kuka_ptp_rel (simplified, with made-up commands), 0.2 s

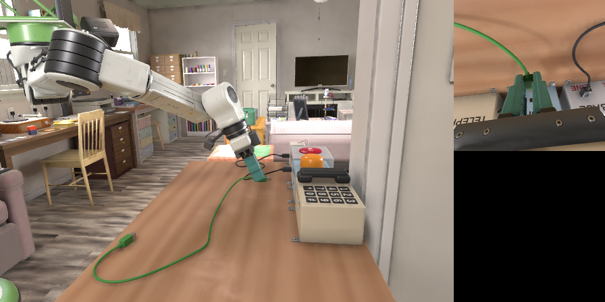R joints 72 98 -110 114 64 -59 72, 864 -243 904, 38 -15 -91, 35 94 -1, 15. Torso joints 364. Base. Camera 583 -979 1171, 25 94 -24, 96 -27 -3

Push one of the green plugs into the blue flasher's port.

PTP_REL {A1 -2.92, A2 -0.34, A3 -0.58, A4 -4.41, A5 0.70, A6 -0.02, A7 0.91}
GRIP(0.0)
SET_torso({t1 -2.9})
